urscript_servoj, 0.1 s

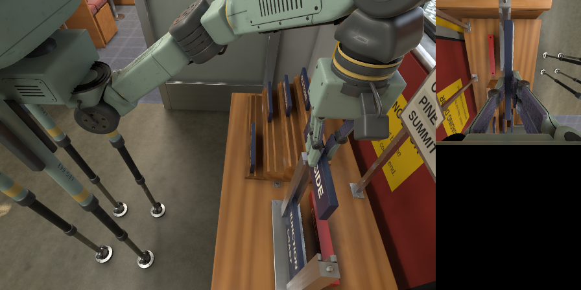R joints -8 124 83 53 65 115 39, 743 -228 348, -1 1 -100, -100 3 1, 11. Torso joints 606. Base. Camera 607 -476 652, -8 64 -77, 100 7 -4
servoj([-0.1399, 2.1650, 1.4488, 0.9227, 1.1314, 2.0106, 0.6779])
rq_move(231)
set_torso([0.606])
set_base([0.000, 0.000, 0.0000])

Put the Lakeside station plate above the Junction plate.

servoj([-0.0333, 2.1446, 1.4890, 0.8457, 1.1657, 1.9955, 0.6730])
rq_move(254)
set_base([0.000, 0.000, -0.0001])
